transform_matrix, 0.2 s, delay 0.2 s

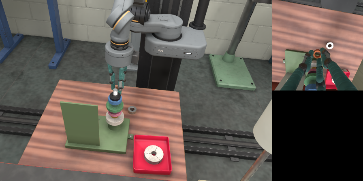R 424 -195 856, 1 0 -100, -78 62 0, 26. Base. Camera 1136 -118 1499, -74 0 -67, -7 99 8
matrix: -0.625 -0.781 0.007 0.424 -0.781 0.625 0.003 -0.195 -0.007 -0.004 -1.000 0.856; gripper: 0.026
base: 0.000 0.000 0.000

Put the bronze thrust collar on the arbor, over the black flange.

matrix: -0.626 -0.780 -0.002 0.442 -0.780 0.626 0.002 -0.194 0.000 0.003 -1.000 0.954; gripper: 0.019
